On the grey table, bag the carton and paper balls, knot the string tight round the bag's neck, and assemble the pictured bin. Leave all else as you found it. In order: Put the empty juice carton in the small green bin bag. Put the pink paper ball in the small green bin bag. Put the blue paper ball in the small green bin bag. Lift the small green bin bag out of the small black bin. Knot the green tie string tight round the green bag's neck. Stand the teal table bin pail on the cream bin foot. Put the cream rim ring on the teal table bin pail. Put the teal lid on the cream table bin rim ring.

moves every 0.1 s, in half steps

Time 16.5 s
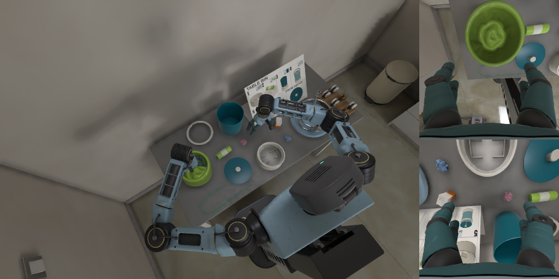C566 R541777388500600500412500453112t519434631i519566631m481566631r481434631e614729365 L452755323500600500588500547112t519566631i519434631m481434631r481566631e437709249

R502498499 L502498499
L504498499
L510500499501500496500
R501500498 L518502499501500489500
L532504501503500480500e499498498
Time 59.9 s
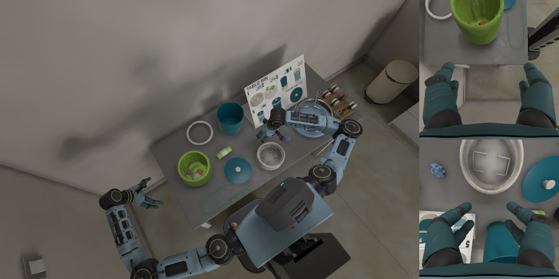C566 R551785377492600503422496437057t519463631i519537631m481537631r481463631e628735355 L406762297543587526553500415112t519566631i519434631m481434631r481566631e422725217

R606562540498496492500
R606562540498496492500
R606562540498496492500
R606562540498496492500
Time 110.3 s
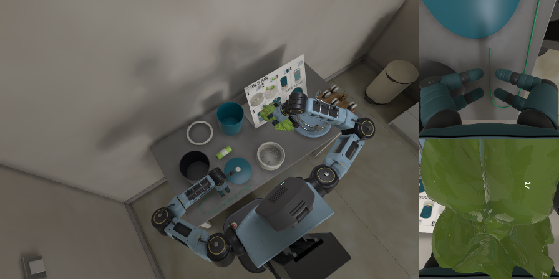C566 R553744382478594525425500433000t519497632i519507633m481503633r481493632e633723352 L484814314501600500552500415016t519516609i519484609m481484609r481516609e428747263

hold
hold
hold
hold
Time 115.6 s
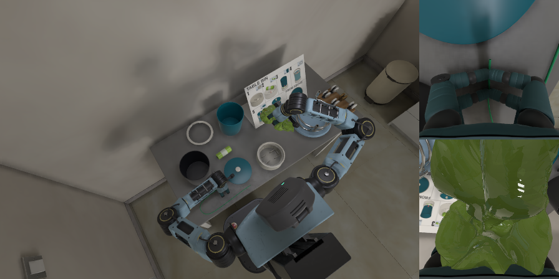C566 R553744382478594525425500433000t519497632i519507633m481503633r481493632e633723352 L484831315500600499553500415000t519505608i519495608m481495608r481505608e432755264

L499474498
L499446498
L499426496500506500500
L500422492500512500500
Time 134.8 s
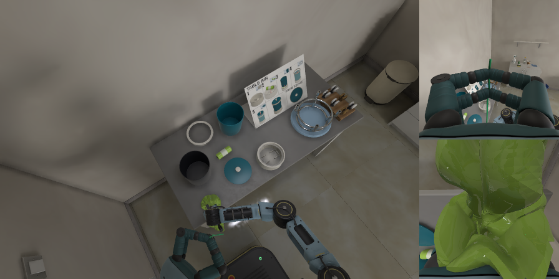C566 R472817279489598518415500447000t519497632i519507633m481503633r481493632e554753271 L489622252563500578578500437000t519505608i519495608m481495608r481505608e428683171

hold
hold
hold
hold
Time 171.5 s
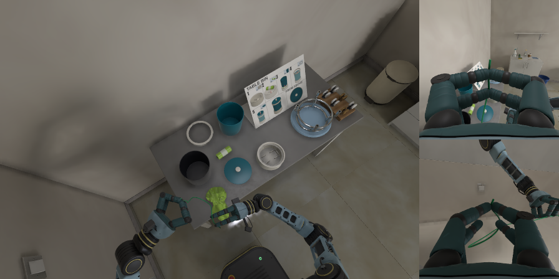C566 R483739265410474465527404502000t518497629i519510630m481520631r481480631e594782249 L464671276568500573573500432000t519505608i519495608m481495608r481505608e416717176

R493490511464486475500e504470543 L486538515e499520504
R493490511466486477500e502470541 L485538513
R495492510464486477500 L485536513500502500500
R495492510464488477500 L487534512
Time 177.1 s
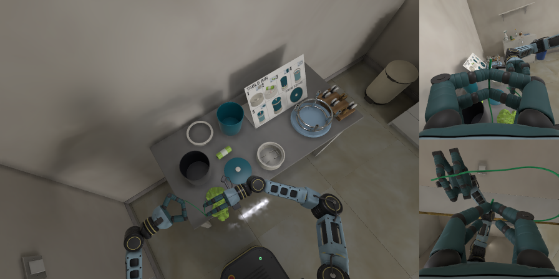C566 R475733275411500455497600507000t518497629i519510630m481520631r481480631e596749276 L457711280580508560556529422000t519505608i519495608m481495608r481505608e417737177

R501500498459500481500 L513506481509504510500
R501498498461500480500e496504499 L515506481509506510500
R501500498461500480500 L517506478510506512500
R501500498458500479500 L518506478512506511500
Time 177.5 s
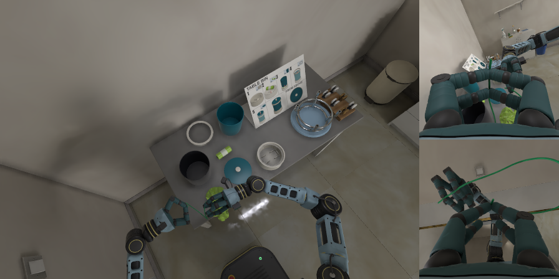C566 R475733274411500455509598482000t518497629i519510630m481520631r481480631e596749276 L459712277581509558552537423000t519505608i519495608m481495608r481505608e417738175

R502498499458500479500 L518506478511504509500
R502498499458500479500 L518506476511504509500
R501498498461500480500 L518506476509504510500
R501498498459500481500 L518506476510506512500
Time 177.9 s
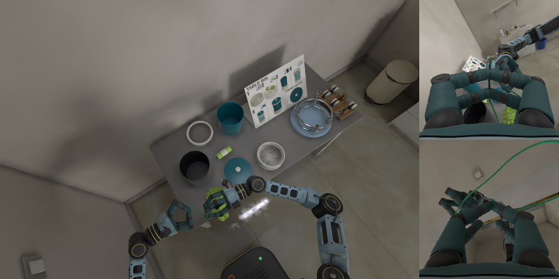C566 R475733275411500455521588458000t518497629i519510630m481520631r481480631e596748277 L462713274581510557548545424000t519505608i519495608m481495608r481505608e416739172

R501500498459500481500 L518506476510506512500
R501500498459500481500 L520506475509506510500
R502498499461500480500 L520506475509504510500
R501498498461500480500 L522506475509504510500
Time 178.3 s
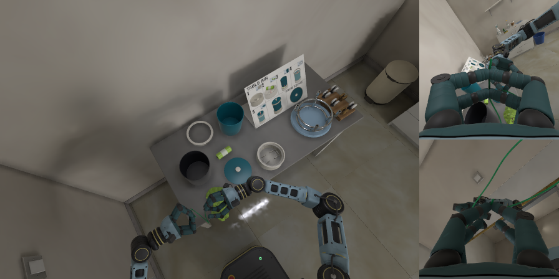C566 R475733274411500455531572438000t518497629i519510630m481520631r481480631e597746277 L465715270582513555542552426000t519505608i519495608m481495608r481505608e416740170

R501498498466500483500 L524508476512504511500
R501498498476500488500 L531510476512504511500
R501500498486500494500 L537512479513504509500
L543514477513504509500e498506486
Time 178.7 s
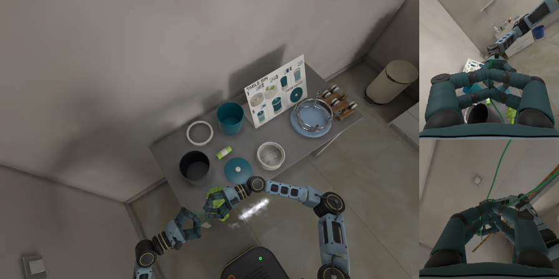C566 R475733274411500455536558427000t518497629i519510630m481520631r481480631e597745277 L470716266583514555537559429000t519505608i519495608m481495608r481505608e415742167

L545514483511502507500
L545512491508502506500
L540506503
L538504510502502501500
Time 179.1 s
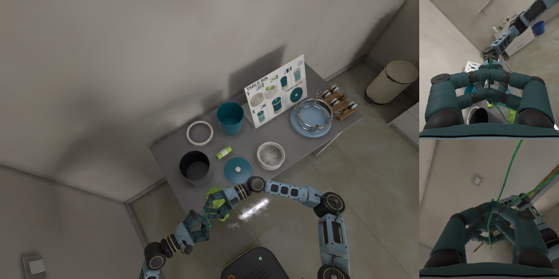C566 R475733274411499455536557427000t518497629i519510630m481520631r481480631e597745277 L477719264583514555534564431000t519505608i519495608m481495608r481505608e415742167

L536500516
L534498517
L524498512
L514498504
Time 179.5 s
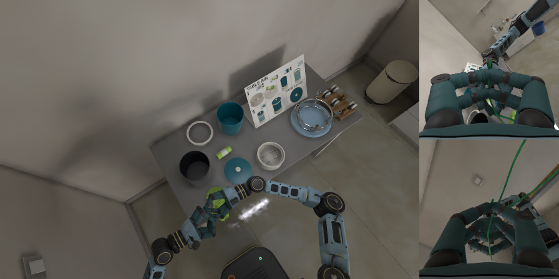C566 R475733275411499455536557427000t518497629i519510630m481520631r481480631e597745277 L483719268583514554534565432000t519505608i519495608m481495608r481505608e416742171

R501498498
hold
hold
hold
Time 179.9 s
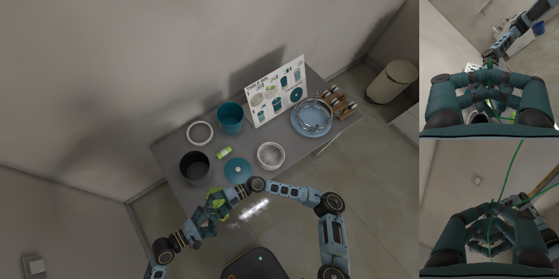C566 R475733274411499455536557427000t518497629i519510630m481520631r481480631e597745277 L484719268583514554534565432000t519505608i519495608m481495608r481505608e417742171

hold
hold
hold
hold
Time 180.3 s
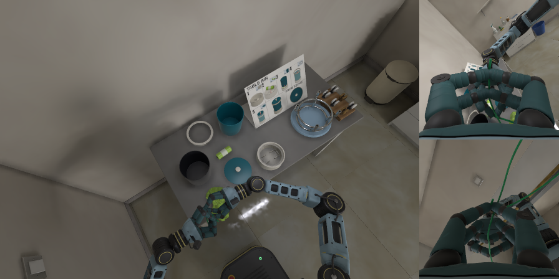C566 R475733275411499455536557427000t518497629i519510630m481520631r481480631e597745277 L484719268583514554534565432000t519505608i519495608m481495608r481505608e416742171

hold
hold
hold
hold
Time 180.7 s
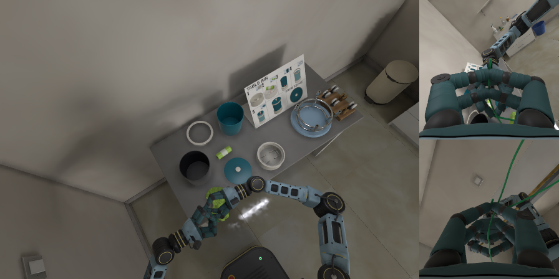C566 R475733275411499455536557427000t518497629i519510630m481520631r481480631e597745277 L484719268583514554534565432000t519505608i519495608m481495608r481505608e416742171

hold
hold
hold
hold
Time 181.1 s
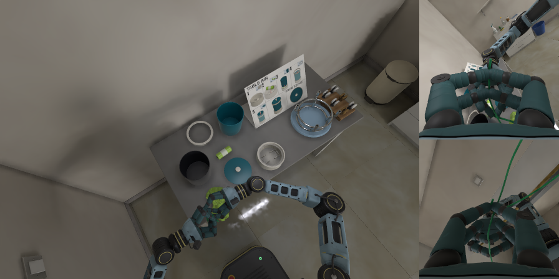C566 R475733275411499455536557427000t518497629i519510630m481520631r481480631e597745277 L484719268583514554534565432000t519505608i519495608m481495608r481505608e416742171

hold
hold
hold
hold
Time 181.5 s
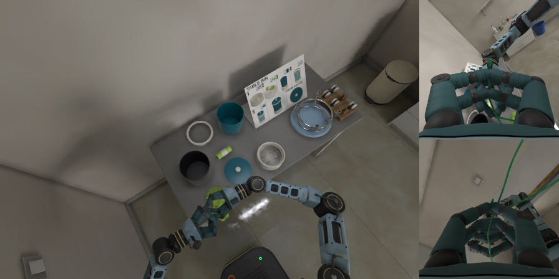C566 R475733275411499455536557427000t518497629i519510630m481520631r481480631e597745277 L484719268583514554534565432000t519505608i519495608m481495608r481505608e416742171

hold
hold
hold
hold
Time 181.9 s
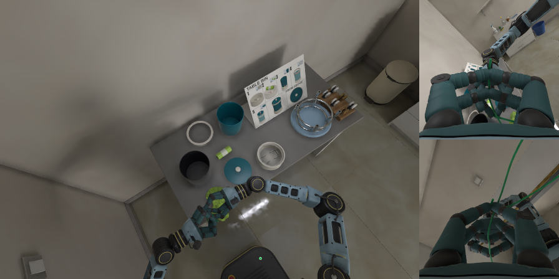C566 R475733275411499455536557427000t518497629i519510630m481520631r481480631e597745277 L484719268583514554534565432000t519505608i519495608m481495608r481505608e416742171

hold
hold
hold
hold
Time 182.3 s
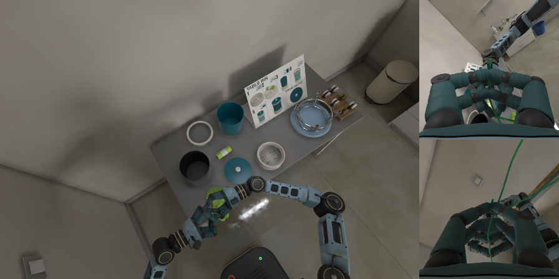C566 R475733275411499455536557427000t518497629i519510630m481520631r481480631e597745277 L484719268583514554534565432000t519505608i519495608m481495608r481505608e416742171

hold
hold
hold
hold
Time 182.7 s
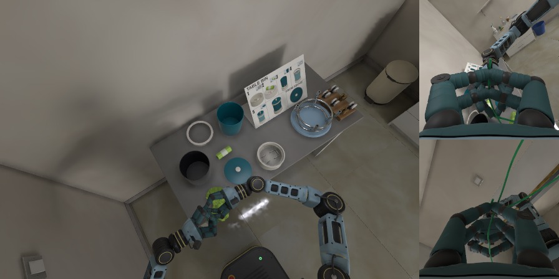C566 R475733275411499455536557427000t518497629i519510630m481520631r481480631e597745277 L484719268583514554534565432000t519505608i519495608m481495608r481505608e416742171

Rm500499501r500502500
Rm500493498r500508498
Rm500492498
Rm500492498r500508498
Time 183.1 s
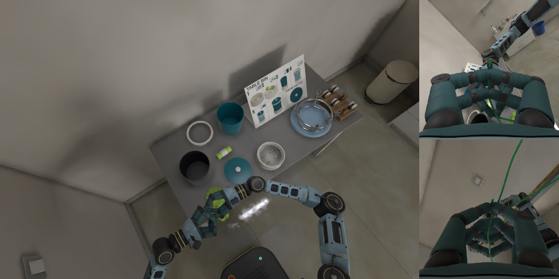C566 R475733275411499455536557427000t518497629i519510630m481515630r481485630e597745277 L484719268583514554534565432000t519505608i519495608m481495608r481505608e416742171

Rm500493497r500507497
Rm500493497r500507497
Rm500493497r500507497
Rr500506498
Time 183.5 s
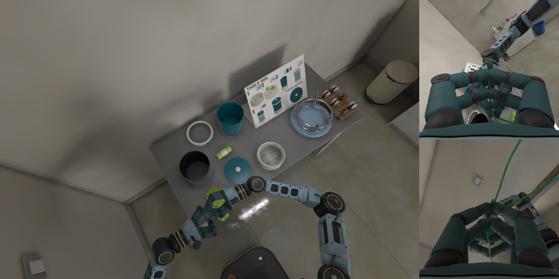C566 R475733275411499455536557427000t518497629i519510630m481508627r481492628e597745277 L484719268583514554534565432000t519505608i519495608m481495608r481505608e416742171

Rm500495498r500506498
hold
hold
Rm500494498r500506497
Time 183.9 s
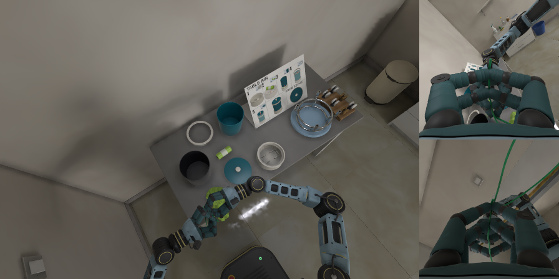C566 R475733275411499455536557427000t518497629i519510630m481509628r481492628e597745277 L484719268583514554534565432000t519505608i519495608m481495608r481505608e416742171

hold
hold
hold
hold
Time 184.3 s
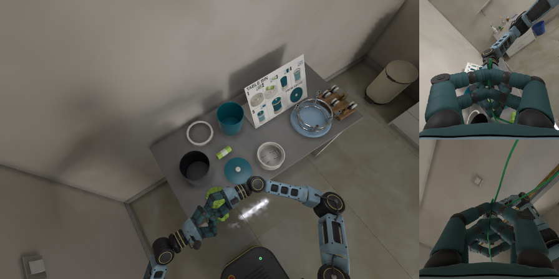C566 R475733275411499455536557427000t518497629i519510630m481508628r481492628e597745277 L484719268583514554534565432000t519505608i519495608m481495608r481505608e416742171

hold
hold
hold
hold
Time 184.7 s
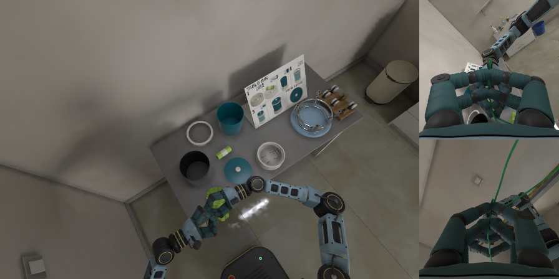C566 R475733275411499455536557427000t518497629i519510630m481508628r481492628e597745277 L484719268583514554534565432000t519505608i519495608m481495608r481505608e416742171

hold
hold
hold
hold
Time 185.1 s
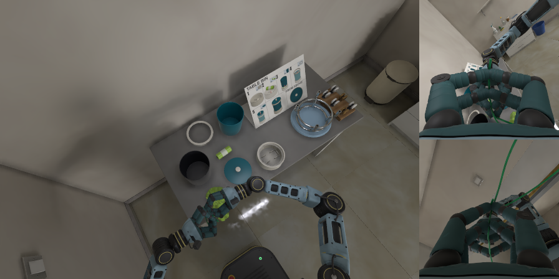C566 R475733275411499455536557427000t518497629i519510630m481508628r481492628e597745277 L484719268583514554534565432000t519505608i519495608m481495608r481505608e416742171

hold
hold
hold
hold
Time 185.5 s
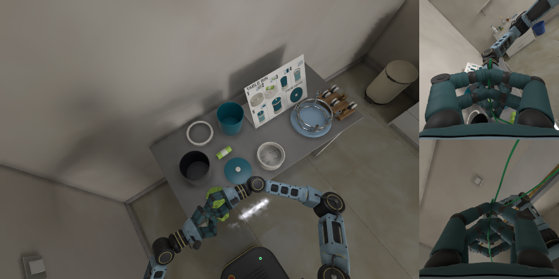C566 R475733275411499455536557427000t518497629i519510630m481508628r481492628e597745277 L484719268583514554534565432000t519505608i519495608m481495608r481505608e416742171

hold
hold
hold
hold
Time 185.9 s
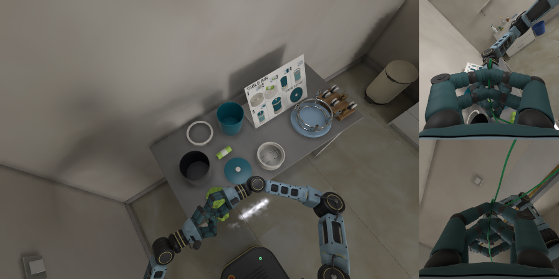C566 R475733275411499455536557427000t518497629i519510630m481508628r481492628e597745277 L484719268583514554534565432000t519505608i519495608m481495608r481505608e416742171

hold
hold
hold
Li500515486m500515486
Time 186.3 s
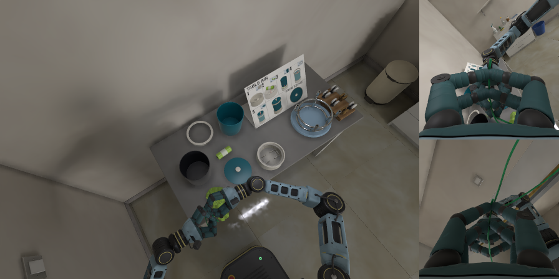C566 R475733275411499455536557427000t518497629i519510630m481508628r481492628e597745277 L484719268583514554534565432000t519505608i519495608m481495608r481505608e416742171

Lt500495495i500510491m500509491r500490491
Lt500504499i500498498m500498498r500501498
Lt500510501i500491501m500491501r500509501
Lt500509502i500490502m500490502r500510502
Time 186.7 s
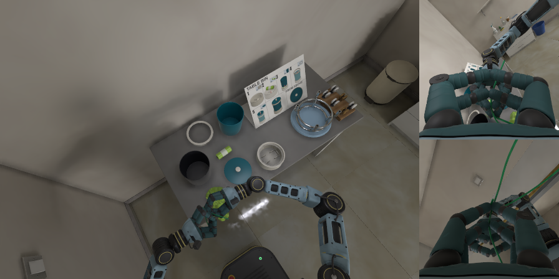C566 R475733275411499455536557427000t518497629i519510630m481508628r481492628e597745277 L484719268583514554534565432000t519507607i519494607m481493607r481506607e416742171

Lm500493502r500508502
hold
hold
hold
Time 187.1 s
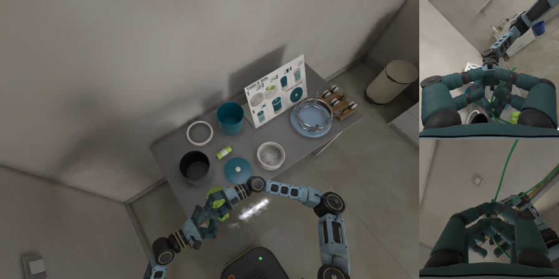C566 R475733275411499455536557427000t518497629i519510630m481508628r481492628e597745277 L484719268583514554534565432013t519515609i519485609m481486609r481515609e416742171

hold
hold
hold
L481498487
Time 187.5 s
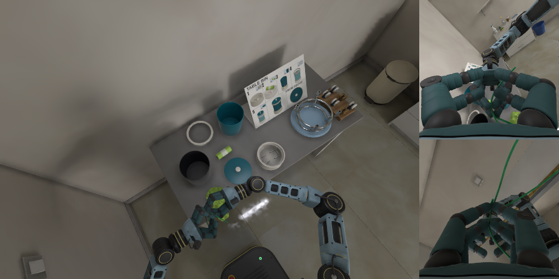C566 R475733275411499455536557427000t518497629i519510630m481508628r481492628e597745277 L484719268583514554534565432014t519515609i519485609m481485609r481515609e416742171

L462496476
L447494468
L442496465e489496457
L444498466
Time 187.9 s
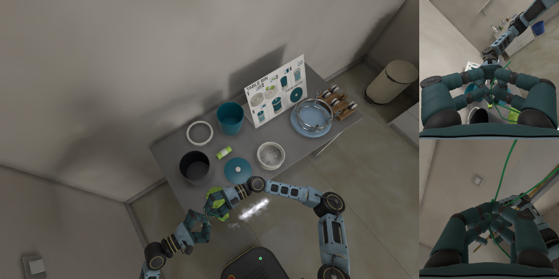C566 R475733274411499455536557427000t518497629i519510630m481508628r481492628e597745277 L476718263583514554534565432014t519515609i519485609m481485609r481515609e415742165

L447504470498500499500
L451512475489498491500
L452522479480498481500
L454530480474498476500
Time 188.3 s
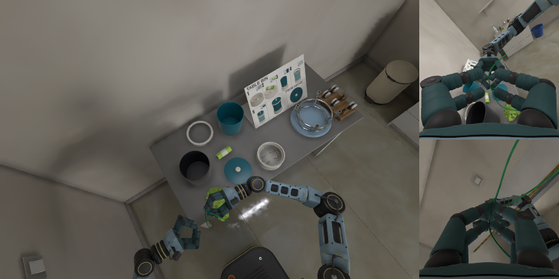C566 R475733274411499455536557427000t518497629i519510630m481508628r481492628e597745277 L467720259583513554538559429014t519515609i519485609m481485609r481515609e414743158

L457534481473498472500
L457536481471498473500
L460534485474498474500
L474524489482498482500
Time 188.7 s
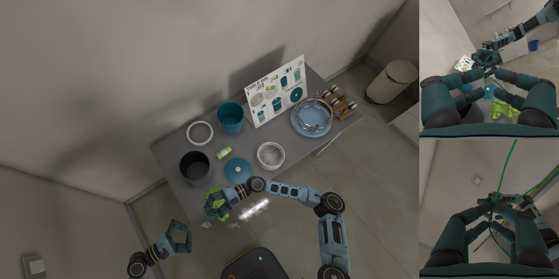C566 R475733274411499455536557427000t518497629i519510630m481508628r481492628e597745277 L459726256584508554547539421014t519515609i519485609m481485609r481515609e414745153

L488512493
hold
hold
hold
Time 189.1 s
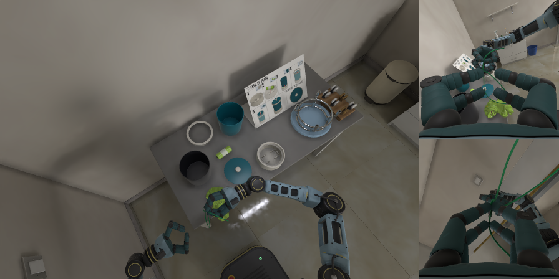C566 R475733274411499455536557427000t518497629i519510630m481508628r481492628e597745277 L457728255584506554549535420014t519515609i519485609m481485609r481515609e415745151

hold
hold
L504498499
hold
hold
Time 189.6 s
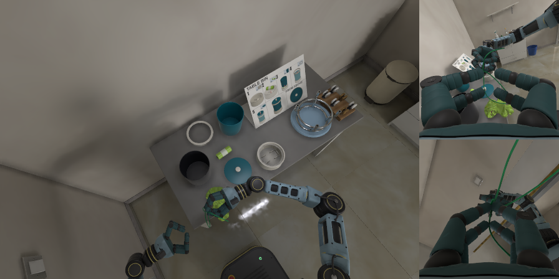C566 R475733274411499455536557427000t518497629i519510630m481508628r481492628e597745277 L457728255584507554549535420014t519515609i519485609m481485609r481515609e415745152

L502500499
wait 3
Lt500502503i500498503m500498503r500502503
Lt500512513i500488513m500487513r500512513
Lt500529521i500469522m500469522r500531522
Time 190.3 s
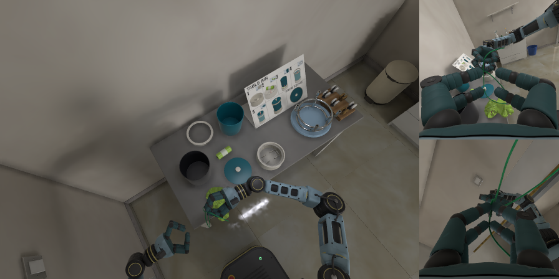C566 R475733274411499455536557427000t518497629i519510630m481508628r481492628e597745277 L457728255584507554549535420020t519518614i519482613m481482613r481518613e415745152

Lt500540519i500457519m500457519r500543519
Lt500538509i500462510m500462510r500538510
Lt500523501i500478502m500478502r500522502
Li500488499m500488499r500512499
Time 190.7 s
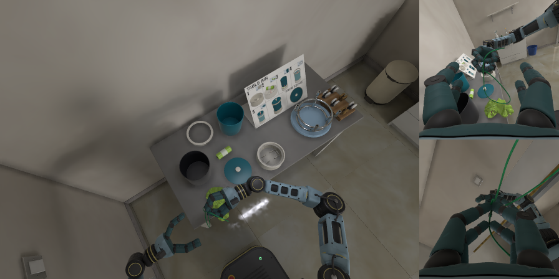C566 R475733274411499455536557427000t518497629i519510630m481508628r481492628e597745277 L457728255584507554549535420102t518560633i519442632m481442632r481558633e415745152

Lt500503499r500505499
hold
R502498499507500504500 L502504499498500499500t500489499i500511499m500511499r500489499
R502498499518502511500 L499516502492502494500i500512500
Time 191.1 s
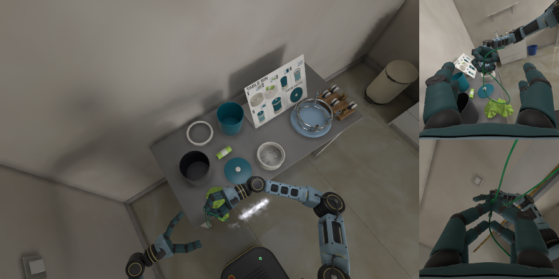C566 R475733275411499455536558427000t518497629i519510630m481508628r481492628e597745277 L457728255584507554549534420111t518563632i519436632m481437632r481563632e415745152

R501500498528502519500 L497526505486502489500t500489499i500511499m500510499r500490499
R501500498533502521500 L496532507486502487500t500489500i500511500m500510500r500490500e508522512
R501500498536502523500 L496532507486500487500t500487500i500511500m500512500r500488500e510526512
R501500498538504524500 L496532507486500487500t500487500i500512500m500512500r500488500e510528514
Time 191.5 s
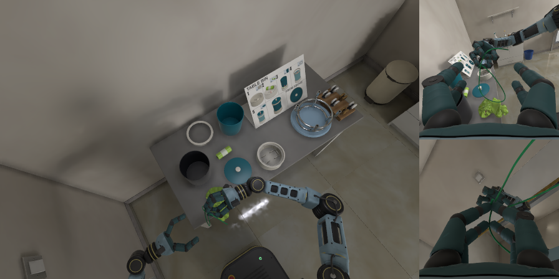C566 R475733275410497456527574439000t518497629i519510630m481508628r481492628e597748276 L456733257585505553550524417079t518547631i519451631m481451631r481549631e416748153

R501500498536504525500 L496532507486500487500t500488500i500511500m500511500r500489500e510526514
R501498498536502525500e488534489 L497532509485500486500t500488500i500511500m500512500r500489500e510524514
R502498499536502523500 L497532509485500486500t500488500i500511500m500512500r500488500e513526515
R502500499536502523500 L497532509484500488500t500488500i500512500m500512500r500488500e513526515
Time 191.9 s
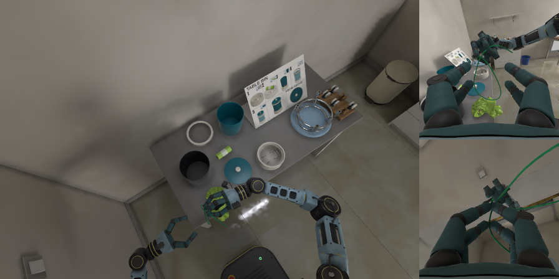C566 R475733274410494456514589457000t518497629i519510630m481508628r481492628e595753275 L455739258585502552552513415051t519531631i519464631m481465631r481536631e418753155

R502500499536504523500 L497532509484500488500t500488500i500512500m500512500r500488500
R501500498536504525500 L497532509486500487500t500488500i500512500m500512500r500488500
R503500497536504525500 L497534509488500489500t500490500i500513500m500513500r500487500
R501500498536504523500 L497534511t500495500i500512500m500511500r500488500
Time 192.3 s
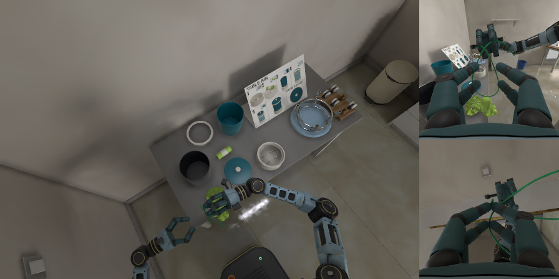C566 R475733275410491457502597475000t518497629i519510630m481508628r481492628e594757273 L454744260586500552552502415027t519519631i519476632m481477631r481524631e419756157

R502500499536504523500 L499534511t500497500i500506500m500506500r500494500
R502498499536506523500 L499534511t500498500i500503499m500503499r500497499
R501500498536506523500 L500534513t500493498i500509497m500509497r500491497
R501498498536506523500 L498536513t500499500i500502500m500502500r500498500
